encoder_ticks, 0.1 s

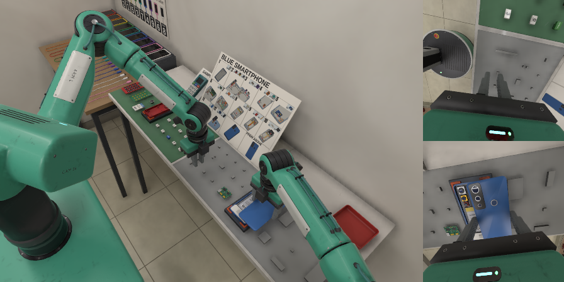R joints 84 25 -87 98 84 -91 70, 570 -51 53, -1 0 -100, 4 -100 0, 75. L joints -54 142 40 118 106 -56 -26, 503 220 65, -1 0 -100, 100 2 -1, 17. Torso joints 605. Base. Camera 138 -329 839, 43 55 -71, 80 -61 1
2999,2332,1053,3163,3009,1018,2848,75,1429,3665,2506,3390,3251,1408,1751,17,605,0,0,2048

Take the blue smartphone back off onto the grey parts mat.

2996,2395,1061,3195,3011,1014,2823,69,1429,3665,2506,3390,3251,1408,1750,17,605,0,0,2048
